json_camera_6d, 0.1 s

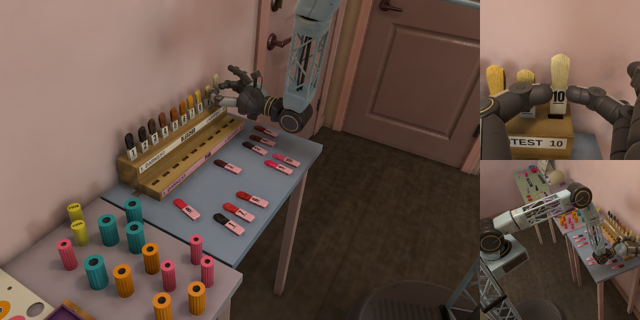R -74 -231 1189, -85 -36 37, 52 -52 68, 15, tips 0 -21 158, 30 95 176, 0 17 160, -30 95 176. Camera 1464, 5 -80 -60
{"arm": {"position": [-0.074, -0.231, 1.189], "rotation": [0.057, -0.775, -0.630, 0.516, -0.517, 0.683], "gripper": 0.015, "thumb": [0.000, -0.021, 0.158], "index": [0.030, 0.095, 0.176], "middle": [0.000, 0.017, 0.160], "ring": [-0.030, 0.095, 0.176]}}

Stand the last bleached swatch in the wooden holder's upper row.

{"arm": {"position": [-0.075, -0.229, 1.190], "rotation": [0.057, -0.775, -0.630, 0.523, -0.514, 0.679], "gripper": 0.000, "thumb": [0.000, -0.016, 0.155], "index": [0.030, 0.096, 0.176], "middle": [0.000, 0.009, 0.157], "ring": [-0.030, 0.095, 0.176]}}
